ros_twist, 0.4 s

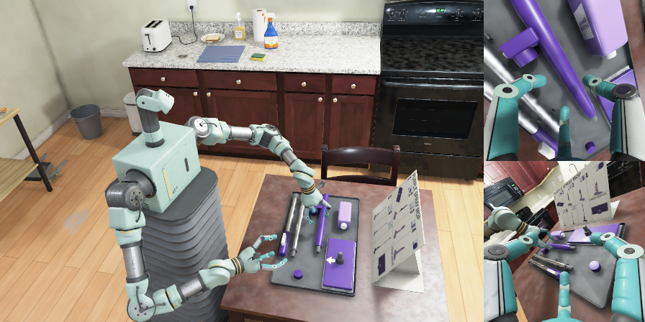R 479 12 953, 57 81 -12, 29 -34 -89, 90, tips 0 -53 146, 46 27 146, -46 27 146. L 519 362 836, 23 7 -97, 95 21 24, 65, tips 0 41 147, 35 -20 146, -35 -20 146. Base. Camera 941 -944 2166, -41 69 -59, 89 46 -8

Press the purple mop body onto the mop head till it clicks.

right_twist: {linear: {x: 0.000, y: 0.000, z: 0.000}, angular: {x: 0.00, y: 0.00, z: 0.00}}
right_gripper: {position: 0.090}
right_thumb: {thumb_x: 0.000, thumb_y: 0.000, thumb_z: 0.000}
right_index: {index_x: 0.000, index_y: 0.000, index_z: 0.000}
right_middle: {middle_x: 0.000, middle_y: 0.000, middle_z: 0.000}
left_twist: {linear: {x: 0.025, y: 0.010, z: -0.094}, angular: {x: 0.00, y: 0.00, z: 0.00}}
left_gripper: {position: 0.066}
left_thumb: {thumb_x: 0.000, thumb_y: 0.000, thumb_z: 0.000}
left_index: {index_x: 0.000, index_y: 0.000, index_z: 0.000}
left_middle: {middle_x: 0.000, middle_y: 0.000, middle_z: 0.000}
cmd_vel: {linear: {x: 0.000, y: 0.000}, angular: {z: 0.000}}
